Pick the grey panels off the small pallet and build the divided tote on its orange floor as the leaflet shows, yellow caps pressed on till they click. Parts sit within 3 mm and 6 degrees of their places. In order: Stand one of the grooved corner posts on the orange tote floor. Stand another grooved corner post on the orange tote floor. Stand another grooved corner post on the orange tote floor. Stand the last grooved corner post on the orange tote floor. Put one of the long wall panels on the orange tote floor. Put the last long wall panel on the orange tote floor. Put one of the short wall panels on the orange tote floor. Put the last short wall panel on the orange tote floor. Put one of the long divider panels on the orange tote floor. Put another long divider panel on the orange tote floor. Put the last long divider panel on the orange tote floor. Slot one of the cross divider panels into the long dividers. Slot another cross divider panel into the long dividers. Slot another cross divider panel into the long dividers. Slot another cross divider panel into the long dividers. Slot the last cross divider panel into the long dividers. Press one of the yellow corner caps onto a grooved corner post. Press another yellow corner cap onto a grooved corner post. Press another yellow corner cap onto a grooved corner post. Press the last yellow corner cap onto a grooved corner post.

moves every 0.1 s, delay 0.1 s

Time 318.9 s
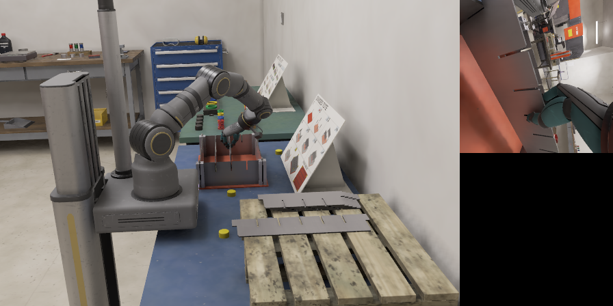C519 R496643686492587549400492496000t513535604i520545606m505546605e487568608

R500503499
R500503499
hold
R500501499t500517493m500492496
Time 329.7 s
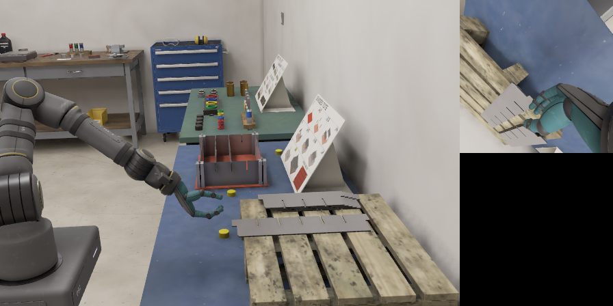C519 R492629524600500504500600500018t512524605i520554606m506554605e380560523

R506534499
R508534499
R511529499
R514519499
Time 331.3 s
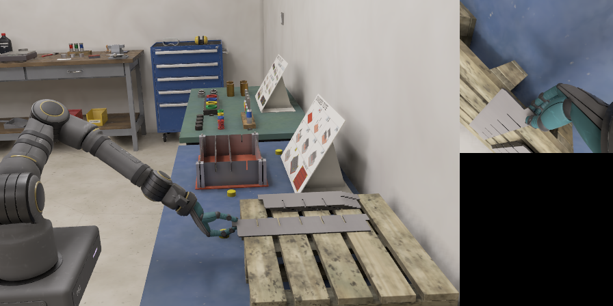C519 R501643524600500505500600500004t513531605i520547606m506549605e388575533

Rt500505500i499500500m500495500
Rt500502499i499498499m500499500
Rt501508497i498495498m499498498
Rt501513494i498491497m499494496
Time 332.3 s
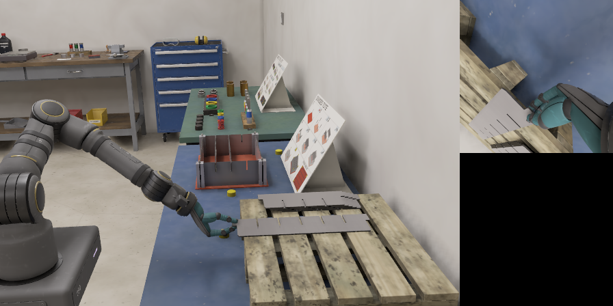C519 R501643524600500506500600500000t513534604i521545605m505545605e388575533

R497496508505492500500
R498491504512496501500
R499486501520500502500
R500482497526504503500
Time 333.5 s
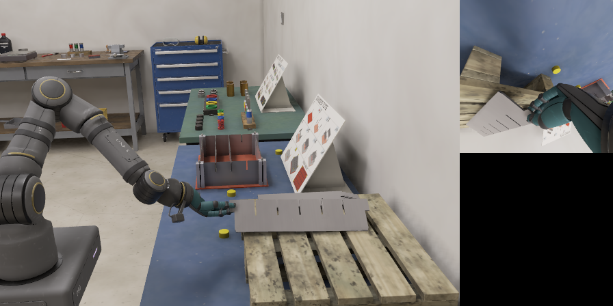C519 R500630521600500504497570571000t512534604i521544605m505546605e396560524

R502489481534500501500
R501491480534500501500
R501493480534499501500
R501495479533499501500
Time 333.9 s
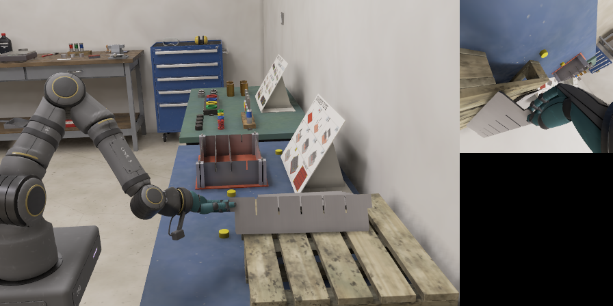C519 R500627516600500504496539592000t512534604i521544605m505546605e407557519

R502496480531500501500
R502497484525500501500
R501498488518500501500
R500499493511499501500
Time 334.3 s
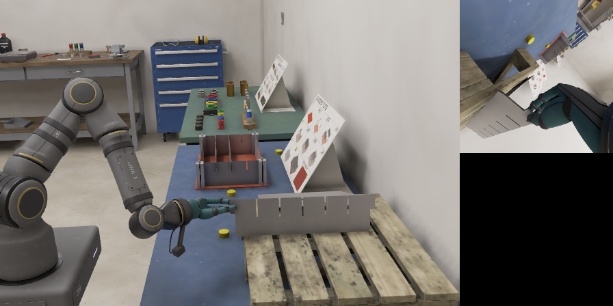C519 R501626510600500504496505600000t512534604i521544605m505546605e420560514

R500500496
R501500498502500500500
hold
hold
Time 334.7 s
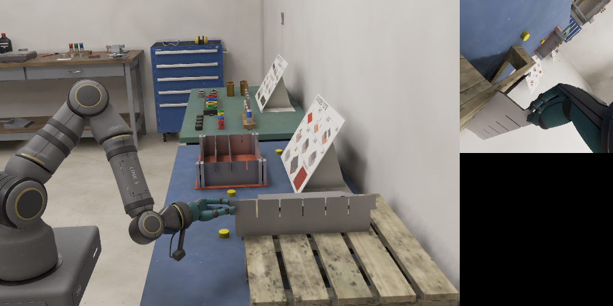C519 R501626509600500505495500600000t512534604i521544605m505546605e422560513

hold
R500499499m499492495
R500499498
R500500495
R500500493t502513495i498494498m500494497
R501500493t501504498i499498499m500498499
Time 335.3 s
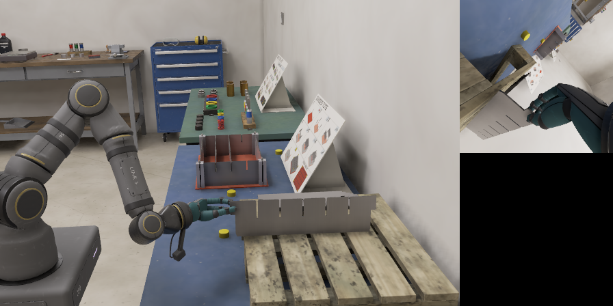C519 R501626508600500505495500600000t512534604i521544605m505545605e422560513

R501500495t500499500i500501500m500501500
Rt500499500
Rt500499500i500502500m500502500
Rt500498500i500502500m500503500
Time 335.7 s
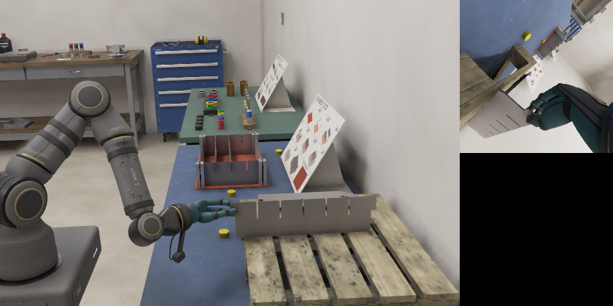C519 R501626507600500505495500600001t512532605i521545605m505547605e423561513

Rt500495500i500506500m500505500
hold
Ri499504500m500502500
hold
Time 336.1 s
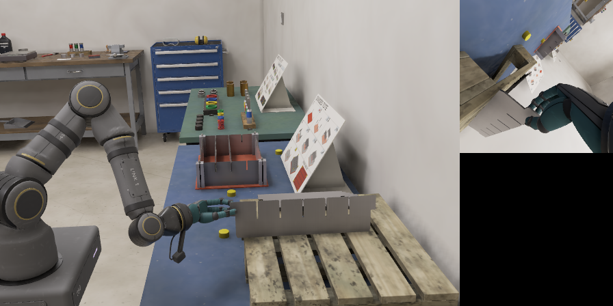C519 R501626507600500505495500600010t512528605i521551605m505552605e423561513

R500500499500500501500
R502499499500500505500
R505498499499500511500e490489497
R510497500499500519500
R513497500499500526500
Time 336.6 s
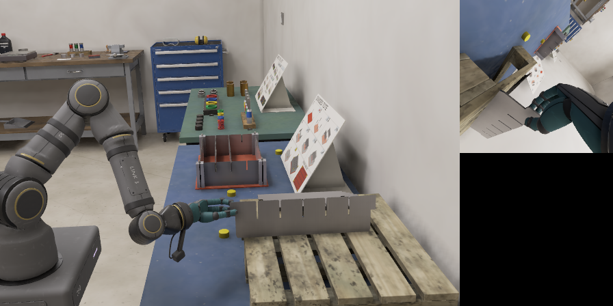C519 R502626507600507505495500600012t512527605i520552605m505552605e420558512

R515496500499500531500
R516496499499500533500
R516495498498501534500
R518495498498501533500e500492488
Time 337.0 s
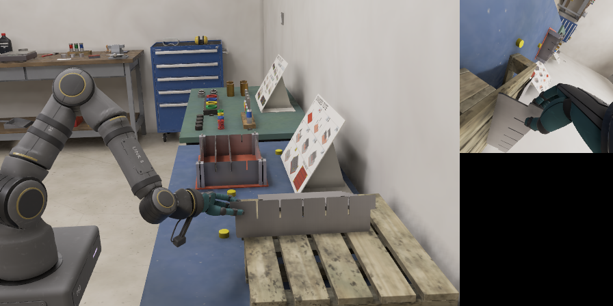C519 R505626508594535505495499600012t512527605i520552605m505552605e417552508

R524496498498501532500e511503495
R531497499498501529500
R539499499498501524500
R544500500499501519500
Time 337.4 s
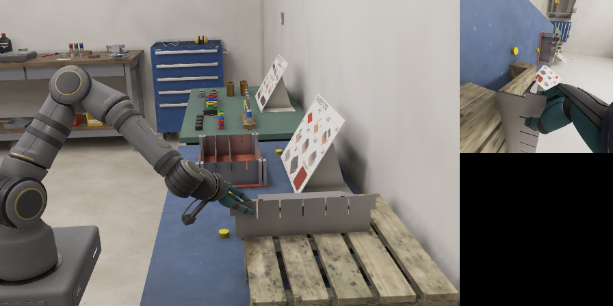C519 R512626507576565504495499600012t512527605i520552605m505552605e419552505

R548501500499500515500
R549502501500500513500
R549502501500500511500
R548502502500500511500
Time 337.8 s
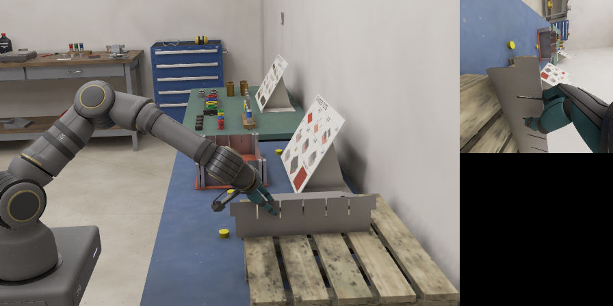C519 R527626507561579502496500600012t512527605i520552605m505551605e432561504

R542502502500500509500
R534502501500500508500t500503500i500497500m500498500
R521502501t500506500i500495500m500496500
Ri500495500
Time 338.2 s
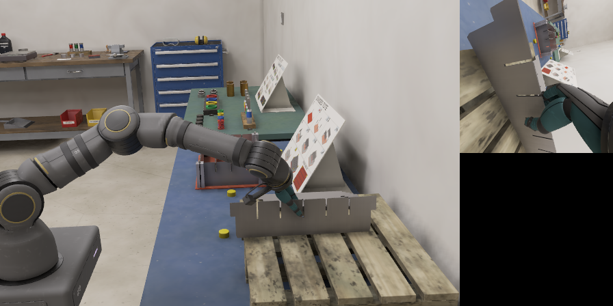C519 R541627508551586501496501600011t512527605i520551605m505551605e444574497

R503500500501500500500t500505500i500495500m500496500
Rt500505500i500495500m500496501
Rt500499500i500495500m500496501
R500499500t500499499i500499499
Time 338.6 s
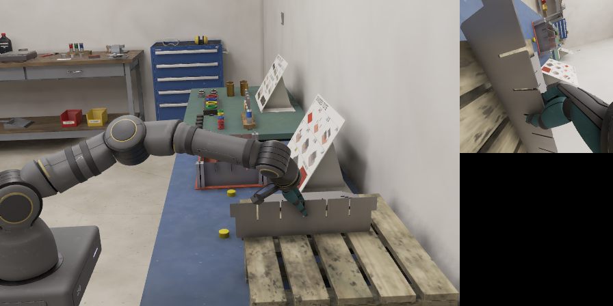C519 R543628508550587502496500600001t512533605i520546606m505547605e447577494

Rt501509497i499496498m500498498
Rt502517494i498494497m500496497
Rt502522491i498493496m500495495
R500499499i498493496m500494496
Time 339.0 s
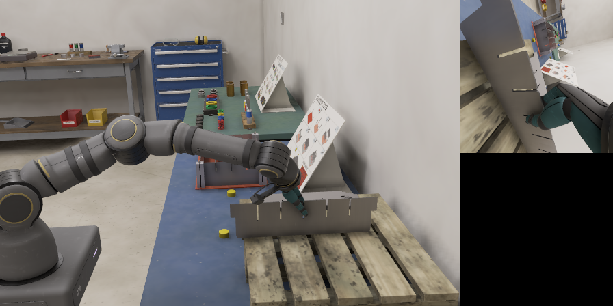C519 R543628508550587502496500600000t513533605i520543606m505544605e447577494

Rt502520492i498493496
R500497499t502519492i498492496
R500490499i498493496
R500481499
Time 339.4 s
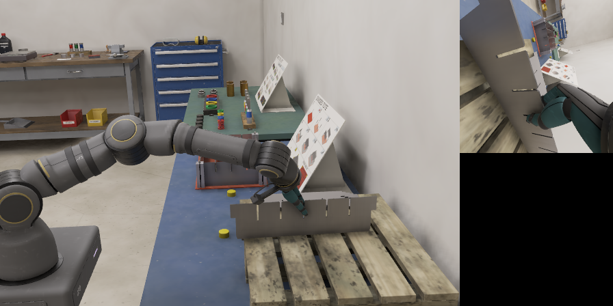C519 R543628508550587502496500600000t513533605i520543606m506544604e447577494

R499470499
R499463499
R499464499
R500470500
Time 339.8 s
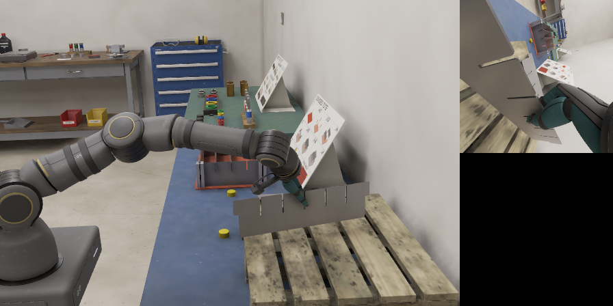C519 R543620508550587502496500600000t511534604i519542605m506546605e446575493

R500481499
Rt504519492i499495497m498492496
hold
hold
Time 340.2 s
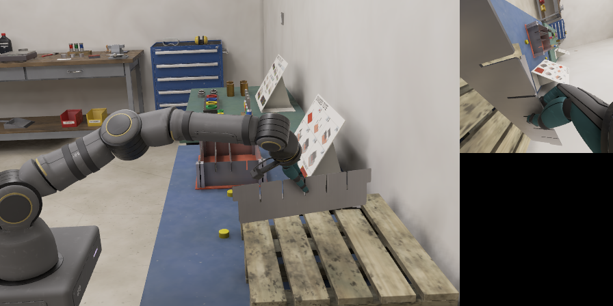C519 R543613508550587502496500600000t511534604i520542605m505546605e446573491

hold
R496491499
R491482499
R485469499
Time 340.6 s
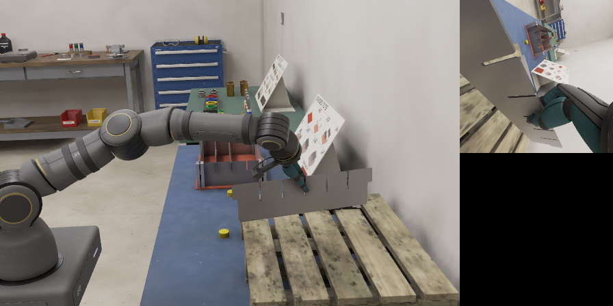C519 R543612508550587502496500600000t512533604i520542605m504546605e446573492

R480459499
R476451499
R473446498
R472443497e478474504
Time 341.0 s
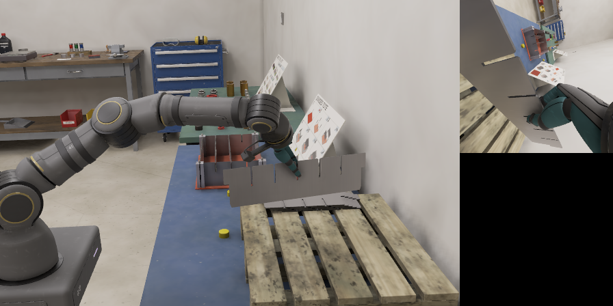C519 R538601508550586502496500600000t512533604i520542605m504546605e441566494

R472443497
R474445498
R476450498
R481460498
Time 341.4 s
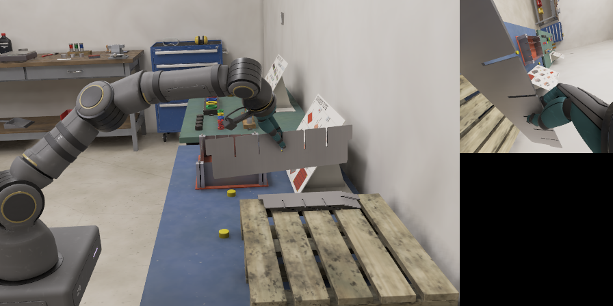C519 R529583508550586502496500600000t512533604i520542605m504546605e434557494

R485470499
R491482499
R496491499
hold
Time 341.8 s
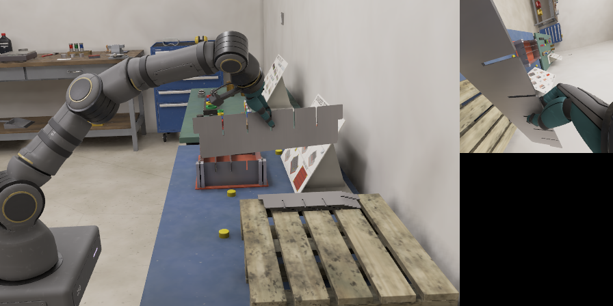C519 R523572507550587502496500600000t512533604i520542605m504546605e430554493

hold
hold
B501502500
B503507500
B506516500
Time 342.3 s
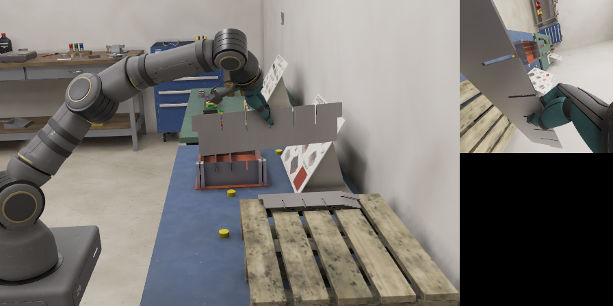C519 R523571507550587502496500600000t512533604i520542605m504546605e431553494

B509525500
B512533500
B515540500
B518547500
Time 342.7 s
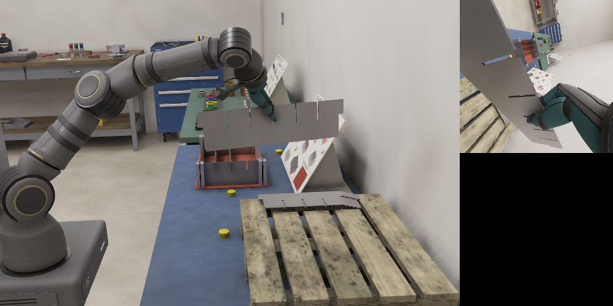C519 R526571517550587502496500600000t512533604i520542605m504546605e433553503

B520553500
B522559500
B523563500
B524565500
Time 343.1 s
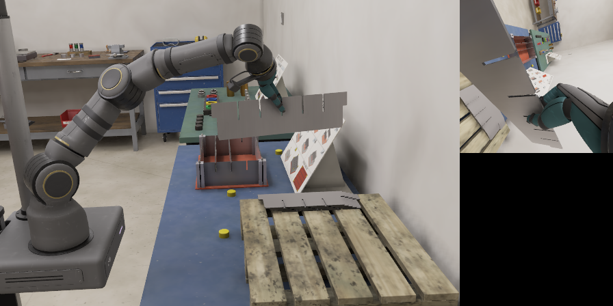C519 R533571539550587502496500600000t512534604i520542605m504546605e440553525

B525567500
B526568500
B525567500
B524565500
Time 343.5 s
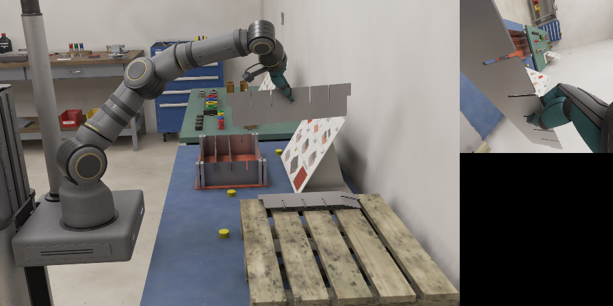C519 R543572572550587502496500600000t512534604i520542605m504546605e451553561

B524562499
Rt505519492i498494496 B523559499
B520554500
B517548500
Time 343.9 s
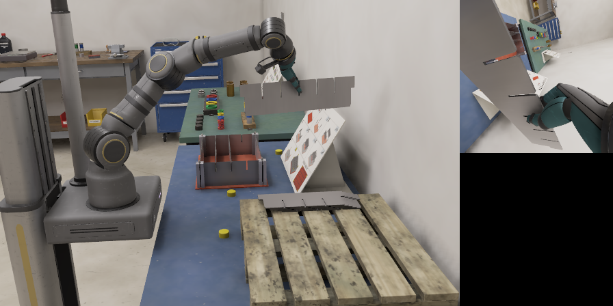C519 R550572595550587502496500600000t512534604i520543606m504546605e458553581

B515541500
B513534500
Rt502517493i497490496 B510526500
B506517500
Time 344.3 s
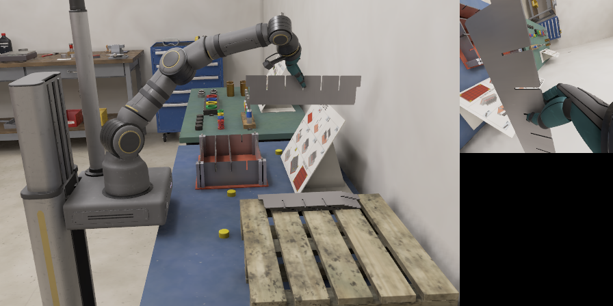C519 R556572615550587502496500600000t514535604i521545605m504545605e464553602

B503508500
hold
hold
hold
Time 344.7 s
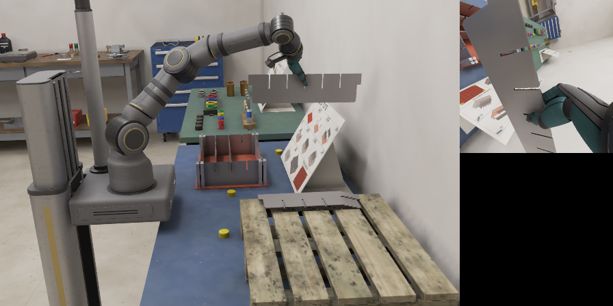C519 R557572618550587502496500600000t513535604i521545606m504545605e465553604

hold
hold
hold
R494499507500496500500
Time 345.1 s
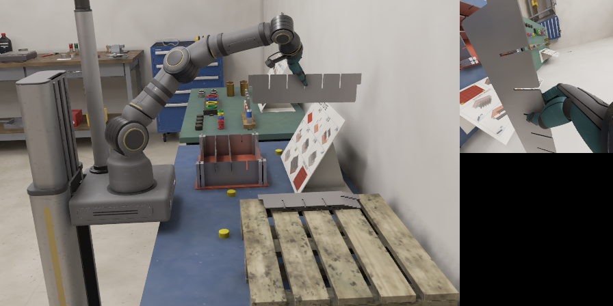C519 R557572618550587502496500600000t513535604i521545605m504545605e464553604

R488500516501491501500
R478502530501483501500
R470504541502477502500
R463509549502473502500
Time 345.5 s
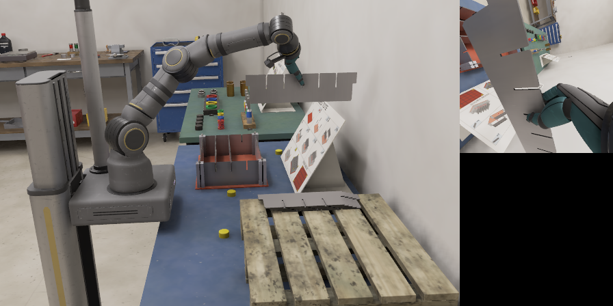C519 R554572622549587506488500599000t513535604i521545606m504545605e463553605

R459513555502471502500
R458519557502471502500
R458523558502471502500
R459528556502472502500t501517493i497489496m501493497
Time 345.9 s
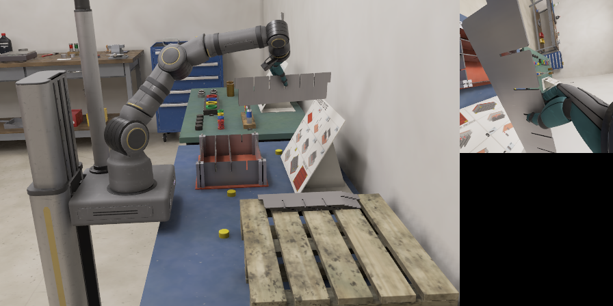C519 R542576640543587523458497591000t513535604i521545605m504545605e459552609

R460531555502473502500
R461536553502475502500
R462539552501475502500
R464543550501476501500
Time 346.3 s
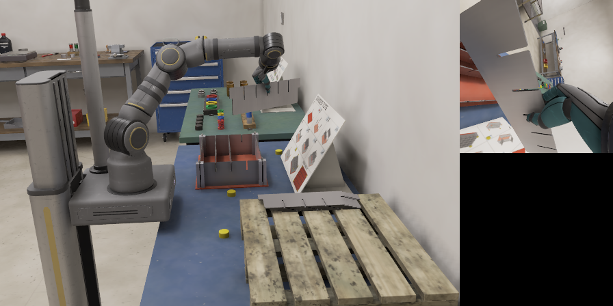C519 R528586659533587536433495574000t513535604i521544606m506546605e456553615

R466546548502475501500
R468551544502475502500
R471555540502475502500
R477557532502475502500
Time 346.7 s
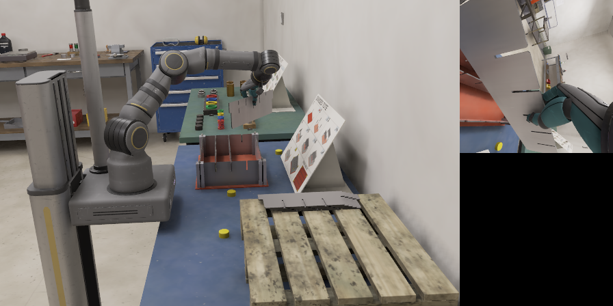C519 R517601675520587545415493552000t513535604i521544606m506546605e456558622

R483555524502477501500
R489546515502481501500
R494534508501486501500
R497520503501491501500
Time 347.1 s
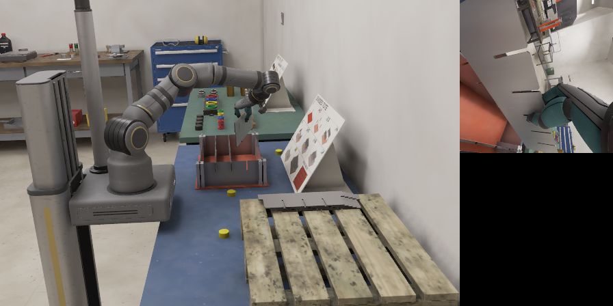C519 R510619685506587550405490528000t513535604i521544606m506546605e461570627

hold
hold
hold
hold
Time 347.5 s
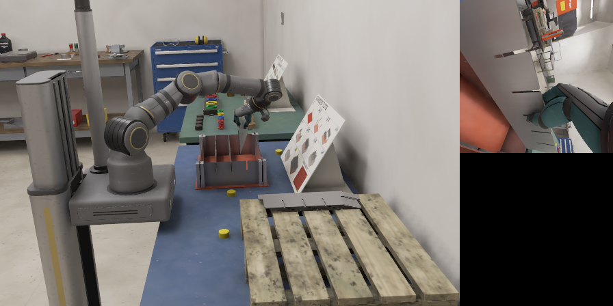C519 R509625686501586551403489521000t513535604i521544606m506546605e464575628

R501501499501498500500
R501502498502495500500
R501504499503492500500t502517493i497491496m498492495
R501505499503491501500
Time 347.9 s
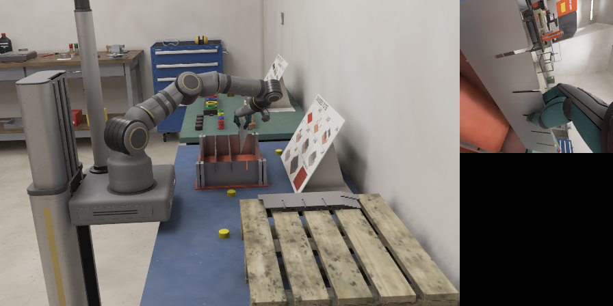C519 R509625686500586551402489519000t513535604i521544606m506546605e465576628

R501505499503491501500
R501505498503492501500
hold
hold
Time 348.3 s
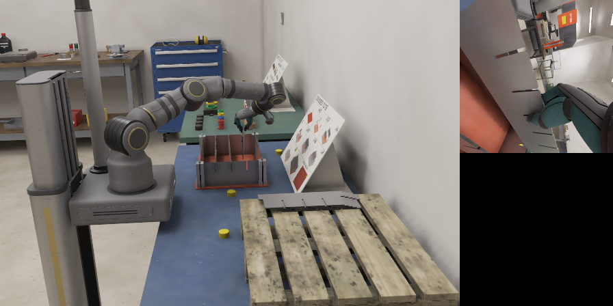C519 R509627686494584554401488508000t512534604i521544606m504546605e469582626

R500499499501499500500
hold
hold
hold
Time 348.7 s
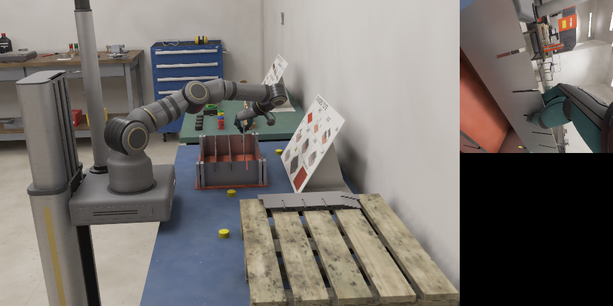C519 R509628686493584554401488506000t512534604i521544606m504546605e470582626

R500498499498498499500
R500497500497497498500
R500497500497497498500
hold
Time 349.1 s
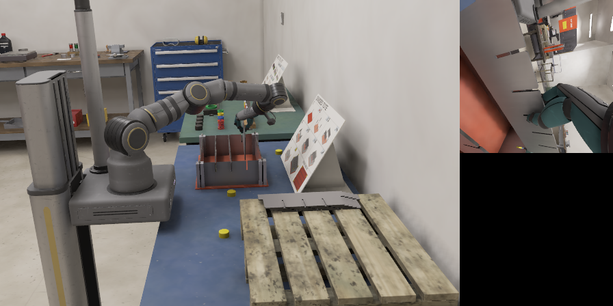C519 R509627686493584553401489505000t512534604i521544606m504546605e470583626

hold
hold
hold
R500501498
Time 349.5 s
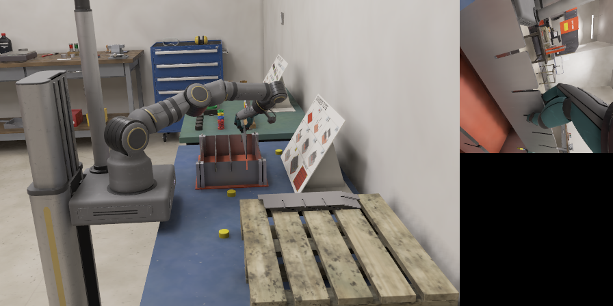C519 R509627686493585552401490503000t512534604i521544606m504546605e471585626

R500503498500501499500
R500506498
R500509498
R500514498
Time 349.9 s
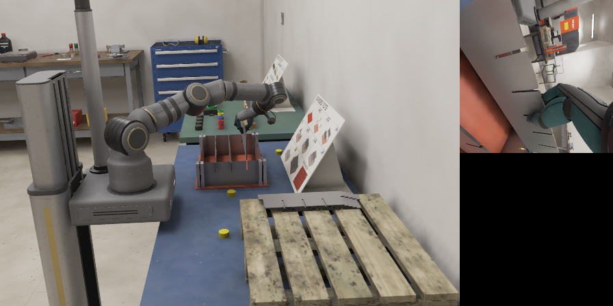C519 R509629686494585552401491504000t512534604i521544606m504546605e470584626

R500517499
R500520499
R500522499
R500522499
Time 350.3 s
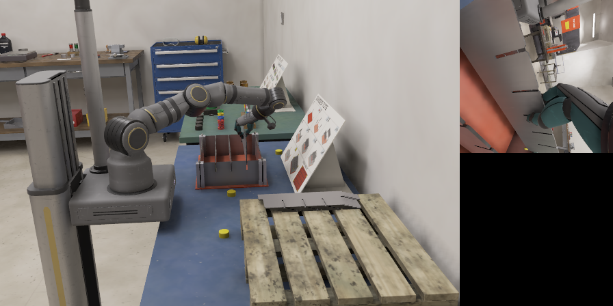C519 R509634686494585552401491504000t512534604i521544606m504546605e470585627

R500520499
R500513499
Ri497490495m500492496
hold
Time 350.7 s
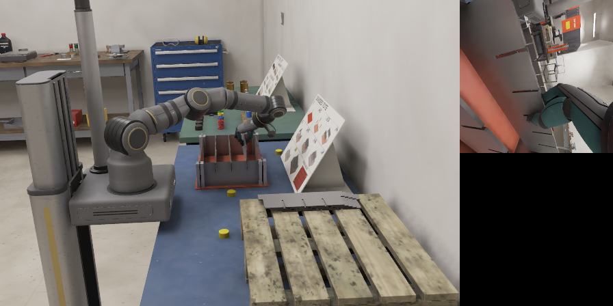C519 R509641686494585552401491504000t512534604i521544606m504546605e471589627

hold
hold
R499501499
R499503499
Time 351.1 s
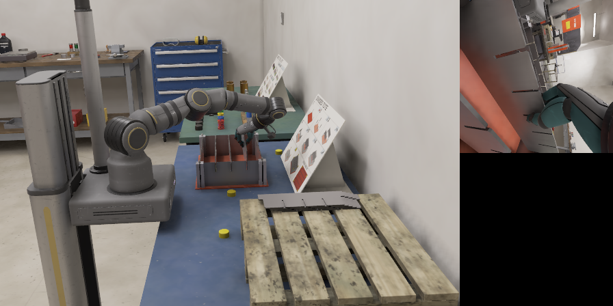C519 R509641686494585552401491504000t512534604i521544605m505546605e470589627

R499504499500500501500
R499504499
hold
R500502499
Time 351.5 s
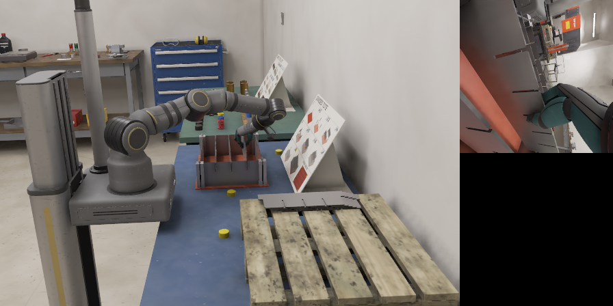C519 R509643686494585552401490504000t512534604i521544605m505546605e471589627

R501502499
R500503498
R500502498
hold
